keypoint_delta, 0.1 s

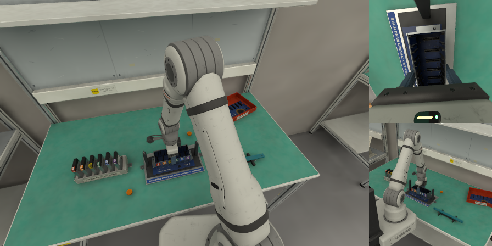R -62 722 459, 0 100 -1, -24 1 97, 67. Base. Camera 775, 0 73 68, 100 0 0

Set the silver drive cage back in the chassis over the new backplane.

R499501500505500486499501514 B500500500
